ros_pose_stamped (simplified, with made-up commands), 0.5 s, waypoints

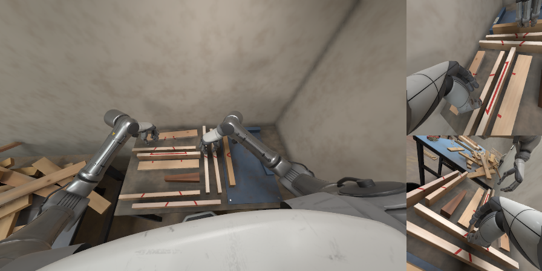R 481 -114 141, -10 -1 -100, 11 99 -2, 22, tips 15 31 134, 25 70 136, 6 70 135, -11 71 131. L 589 197 163, -20 7 -98, -70 69 19, 27, tips 15 -29 134, 25 -72 135, 7 -73 136, -11 -73 131. Base. Head -10 54. Camera 127 -13 804, 57 -10 -81, -18 -98 0
right_pose: {position: {x: 0.4813, y: -0.1137, z: 0.1410}, orientation: {x: -0.056, y: -0.997, z: 0.008, w: 0.048}}
right_gripper: {position: 0.0224}
right_thumb: {thumb_x: 0.0154, thumb_y: 0.0314, thumb_z: 0.1342}
right_index: {index_x: 0.0245, index_y: 0.0700, index_z: 0.1357}
right_middle: {middle_x: 0.0064, middle_y: 0.0700, middle_z: 0.1352}
right_ring: {ring_x: -0.0112, ring_y: 0.0711, ring_z: 0.1313}
left_pose: {position: {x: 0.5891, y: 0.1967, z: 0.1629}, orientation: {x: 0.390, y: -0.915, z: -0.069, w: 0.077}}
left_gripper: {position: 0.0274}
left_thumb: {thumb_x: 0.0150, thumb_y: -0.0290, thumb_z: 0.1343}
left_index: {index_x: 0.0251, index_y: -0.0722, index_z: 0.1352}
left_middle: {middle_x: 0.0066, middle_y: -0.0729, middle_z: 0.1355}
left_ring: {ring_x: -0.0111, ring_y: -0.0731, ring_z: 0.1313}
base: {forward: 0.0000, left: 0.0000, turn_left: 0.000}
head: {pan: -0.180, tilt: 0.949}

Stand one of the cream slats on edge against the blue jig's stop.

right_pose: {position: {x: 0.4939, y: -0.1572, z: 0.0752}, orientation: {x: -0.026, y: -0.999, z: 0.000, w: 0.046}}
right_gripper: {position: 0.0228}
right_thumb: {thumb_x: 0.0150, thumb_y: 0.0312, thumb_z: 0.1342}
right_index: {index_x: 0.0245, index_y: 0.0701, index_z: 0.1357}
right_middle: {middle_x: 0.0064, middle_y: 0.0704, middle_z: 0.1353}
left_pose: {position: {x: 0.5892, y: 0.1968, z: 0.1628}, orientation: {x: 0.390, y: -0.915, z: -0.069, w: 0.077}}
left_gripper: {position: 0.0277}
left_thumb: {thumb_x: 0.0153, thumb_y: -0.0287, thumb_z: 0.1344}
left_index: {index_x: 0.0252, index_y: -0.0724, index_z: 0.1353}
left_middle: {middle_x: 0.0065, middle_y: -0.0731, middle_z: 0.1356}
left_ring: {ring_x: -0.0112, ring_y: -0.0731, ring_z: 0.1313}
